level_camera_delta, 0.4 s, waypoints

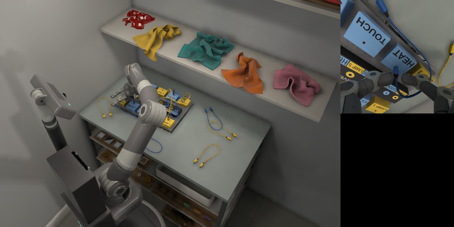R -223 1310 1292, -10 98 19, -98 -7 -17, 14, tips 0 -20 157, 30 124 157, 0 18 160, -30 124 157. Base. Camera 1381, 0 74 67, 100 0 0

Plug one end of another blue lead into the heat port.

R501501500500500499490t500505501i500500500m500495500r500500501 B500500500
